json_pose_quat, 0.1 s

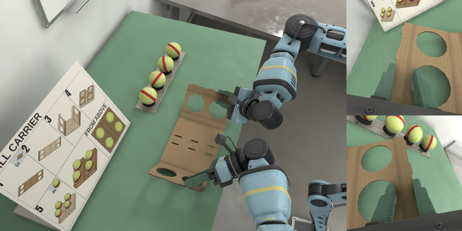R 601 -159 88, 71 -54 -44, -7 -68 73, 29. L 633 179 89, 81 39 -43, -6 -68 -73, 28. Base. Camera 581 549 904, 16 -58 -80, -97 -26 -1
{"right": {"position": [0.601, -0.159, 0.088], "rotation": [0.378, 0.839, 0.123, 0.370], "gripper": 0.029}, "left": {"position": [0.633, 0.179, 0.089], "rotation": [0.343, -0.820, 0.206, -0.409], "gripper": 0.028}, "base": [0.000, 0.000, 0.000]}

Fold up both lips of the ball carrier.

{"right": {"position": [0.600, -0.168, 0.077], "rotation": [0.318, 0.860, 0.098, 0.386], "gripper": 0.000}, "left": {"position": [0.635, 0.188, 0.078], "rotation": [0.288, -0.843, 0.181, -0.418], "gripper": 0.000}}
